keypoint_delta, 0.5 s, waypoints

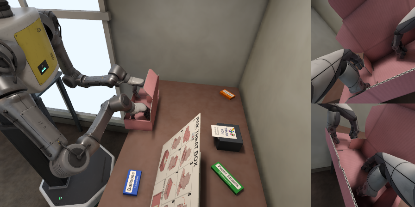R -105 752 754, -5 99 13, 85 -3 52, 58, tips 13 15 134, 25 89 136, 6 90 135, -11 89 131. L -87 720 922, 29 96 -5, -96 29 1, 55, tips 13 -16 134, 25 -87 135, 7 -86 135, -12 -87 131. Base. Camera 1551, -1 65 76, 100 1 0

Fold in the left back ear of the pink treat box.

R501516499487499496505501505t499495501i500500500m500510503r500500500 L494511450548495496530475489t500500500i500501500m500501500r500500500 B500500500
